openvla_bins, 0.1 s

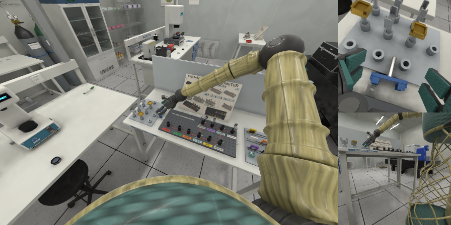R -66 -32 914, -63 36 68, 34 -66 67, 104. Base. Camera 1557, 0 -70 -71

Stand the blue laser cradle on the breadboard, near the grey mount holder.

128 128 128 128 128 128 237 128 128 128
